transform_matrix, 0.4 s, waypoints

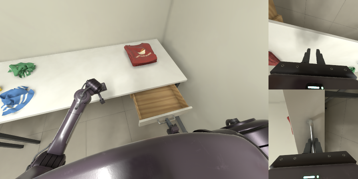R 309 -349 709, 95 -1 -31, -31 0 -95, 12. L 586 118 930, 49 8 -86, -16 99 0, 20. Base. Head -15 55. Camera 126 -21 1531, 55 -15 -82, -26 -97 0
right matrix: -0.005 -0.311 0.950 0.309 -1.000 -0.004 -0.007 -0.349 0.006 -0.950 -0.311 0.709; gripper: 0.012
left matrix: -0.853 -0.165 0.495 0.586 -0.141 0.986 0.085 0.118 -0.502 0.003 -0.865 0.930; gripper: 0.020
base: 0.000 0.000 0.000
head: -0.263 0.958

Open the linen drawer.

right matrix: -0.003 -0.312 0.950 0.294 -1.000 -0.002 -0.003 -0.348 0.003 -0.950 -0.312 0.711; gripper: 0.008
left matrix: -0.853 -0.167 0.495 0.585 -0.143 0.986 0.086 0.118 -0.502 0.003 -0.865 0.930
head: -0.263 0.956
